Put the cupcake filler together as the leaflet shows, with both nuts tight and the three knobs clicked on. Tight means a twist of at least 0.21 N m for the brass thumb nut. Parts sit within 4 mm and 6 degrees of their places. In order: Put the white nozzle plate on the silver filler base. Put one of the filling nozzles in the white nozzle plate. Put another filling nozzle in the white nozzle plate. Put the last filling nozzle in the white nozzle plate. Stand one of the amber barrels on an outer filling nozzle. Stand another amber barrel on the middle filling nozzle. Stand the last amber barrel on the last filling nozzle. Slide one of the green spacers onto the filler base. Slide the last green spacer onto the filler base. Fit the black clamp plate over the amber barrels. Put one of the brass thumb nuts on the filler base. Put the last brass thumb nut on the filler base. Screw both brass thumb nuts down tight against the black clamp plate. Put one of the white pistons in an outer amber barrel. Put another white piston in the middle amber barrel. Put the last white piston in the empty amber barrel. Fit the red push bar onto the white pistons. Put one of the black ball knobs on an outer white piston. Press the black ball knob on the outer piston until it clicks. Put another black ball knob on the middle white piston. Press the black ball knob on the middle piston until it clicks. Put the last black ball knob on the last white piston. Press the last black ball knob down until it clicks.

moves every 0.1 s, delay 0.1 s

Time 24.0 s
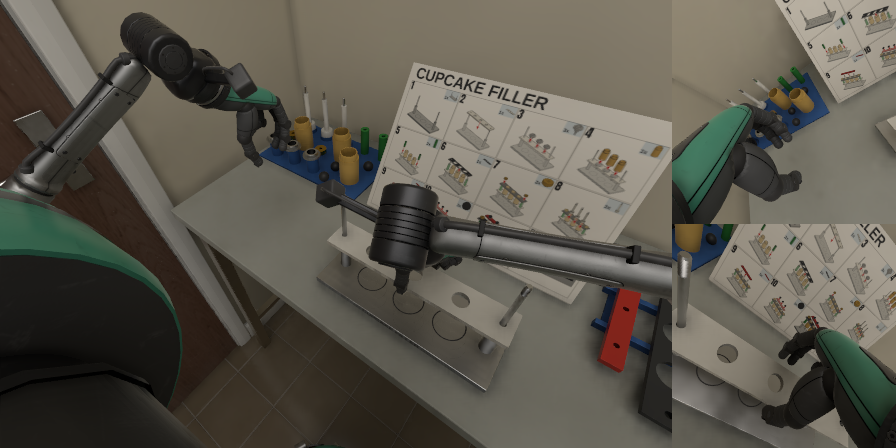C548 R523601321499600500562500578063t515507625i524586626m506586625r490540565l478539559e583544260 L465578367500600500446500416038t515480624i524427625m506427626r490460566l479461560e396566294 E533543

R510452494
R518455490500499499500
R524465487500493499500
R528476485500487500500e533487472
R535485481500484500500e540491461
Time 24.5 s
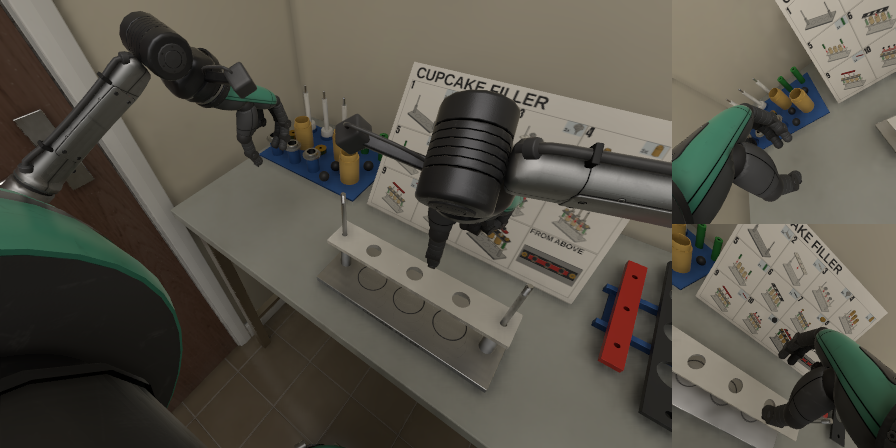C548 R531579316500600501557499582064t515507625i524586626m506586625r490540566l478539559e591534255 L465577367500600500446500416038t515480624i524427625m506427626r490460566l479461560e396566294 E533543

R541490477499482500500e543496450
R546493475499482500500e542500440
R549495474500482500500e537501432
R549496473500482500500
R547496472499483500500
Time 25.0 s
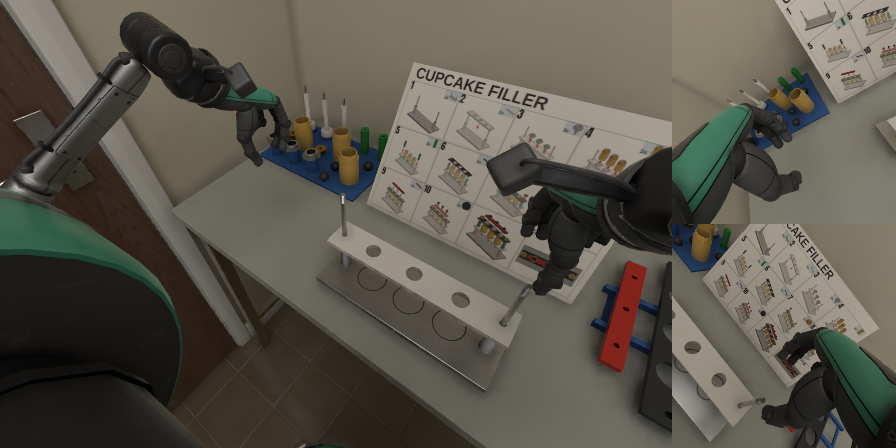C548 R554575304500600501528499596064t515507625i524586626m506586625r490540566l478539559e611532228 L465578367500600500446500416038t515480624i524427625m506427626r490460566l479461560e396566294 E533543

R542496471499484500500
R536496470500485501500
R532496463500486500500
R529497457500487500500
R523500460500488500500
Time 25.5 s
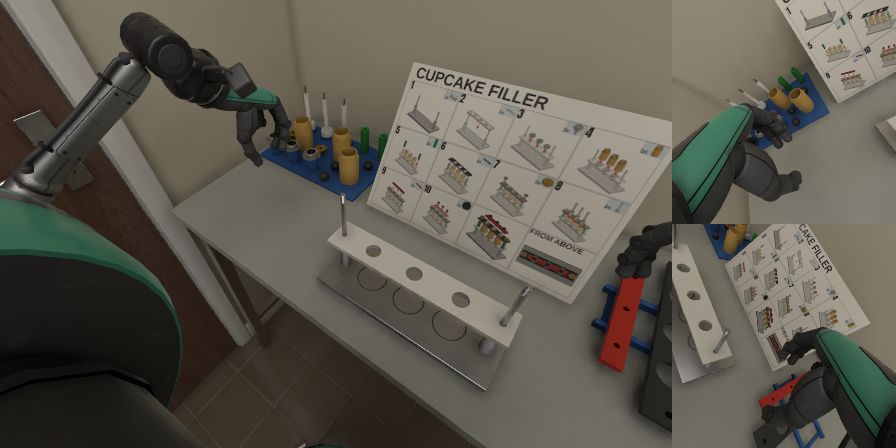C548 R574573286500600501500499600064t515507625i524586626m506586625r490540566l478539559e617533191 L465578367500600500446500416038t515480624i524427625m506427626r490460566l479461560e396566294 E533543

R517506468499490500500
R510511481
R504514492499498500500
R501510498
hold
